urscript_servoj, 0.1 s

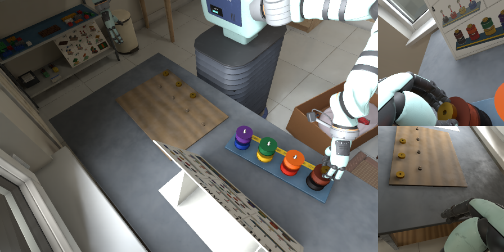R joints 40 94 -25 105 143 -94 12, 422 -366 902, -45 -3 -89, 64 69 -34, 81, tips 13 -10 103, 18 89 104, 3 90 105. L joints 95 122 -114 101 -121 38 -132, 400 642 847, -1 0 -100, -77 -64 1, 20, tips 14 -24 104, 21 -56 105, 5 -56 105. Torso joints 161. Base. Camera 873 618 1500, -38 -47 -80, -72 70 -7
servoj([0.6993, 1.6385, -0.4308, 1.8254, 2.5020, -1.6343, 0.2058]) # right
rq_move(0) # right
set_thumb([0.013, -0.010, 0.103]) # right
set_index([0.018, 0.089, 0.104]) # right
set_middle([0.003, 0.090, 0.105]) # right
servoj([1.6599, 2.1213, -1.9921, 1.7638, -2.1058, 0.6580, -2.3076]) # left
rq_move(192) # left
set_thumb([0.014, -0.024, 0.104]) # left
set_index([0.021, -0.056, 0.105]) # left
set_middle([0.005, -0.056, 0.105]) # left
set_torso([0.161])
set_base([0.000, 0.000, 0.0000])

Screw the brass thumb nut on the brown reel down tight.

servoj([0.7004, 1.6376, -0.4313, 1.8246, 2.5015, -1.6353, 0.2064]) # right
servoj([1.6407, 2.1332, -2.0014, 1.7052, -1.7733, 0.4979, -2.7102]) # left
rq_move(236) # left
set_thumb([0.014, -0.026, 0.103]) # left
set_index([0.020, -0.055, 0.105]) # left
set_middle([0.005, -0.054, 0.104]) # left
set_base([0.000, 0.000, 0.0002])
